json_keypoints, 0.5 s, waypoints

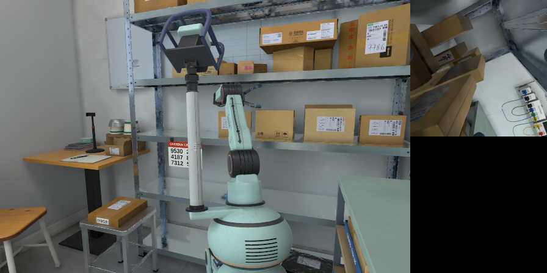R 467 -229 1155, -35 -93 -3, -78 28 57, 142, tips 0 -82 147, 71 41 146, -71 41 147. Base. Camera -1049 277 1169, 98 -11 -15, -11 -99 -2
{"arm": {"points": [509.7, -116.5, 1158.8, 529.9, -251.1, 1109.4, 404.3, -206.2, 1201.4], "thumb": [0.0, -82.3, 146.7], "index": [70.7, 41.2, 146.4], "middle": [-70.6, 41.4, 146.9]}, "base": [0.0, 0.0, 0.000]}

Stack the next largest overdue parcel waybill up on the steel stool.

{"arm": {"points": [536.2, -259.5, 1158.3, 554.6, -389.3, 1096.9, 425.2, -348.4, 1185.5], "thumb": [0.0, -81.7, 146.8], "index": [70.4, 41.6, 146.5], "middle": [-70.6, 41.8, 147.1]}, "base": [-0.2, 0.1, 0.000]}
